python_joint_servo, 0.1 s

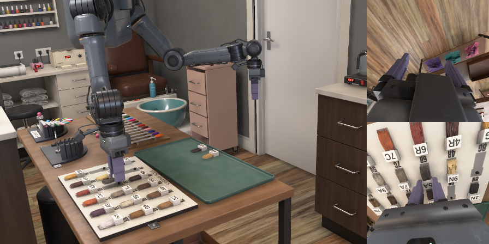R joints 5 8 68 101 -5 -110 -101, 212 -645 41, 0 0 -100, -61 79 0, 25. L joints 34 -3 -7 67 5 -101 3, 613 183 55, 0 0 -100, 0 -100 0, 94. Torso joints 545. Base. Camera 573 -1651 511, -15 94 -30, 99 14 -7
right.servo_j([0.081, 0.136, 1.186, 1.755, -0.079, -1.915, -1.769])
right.gripper.move(0.025)
left.servo_j([0.596, -0.058, -0.115, 1.166, 0.085, -1.765, 0.044])
left.gripper.move(0.094)
torso.move(0.545)
base.move(0.000, 0.000, 0.000)

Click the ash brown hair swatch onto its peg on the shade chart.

right.servo_j([0.080, 0.133, 1.184, 1.749, -0.079, -1.906, -1.767])
right.gripper.move(0.001)
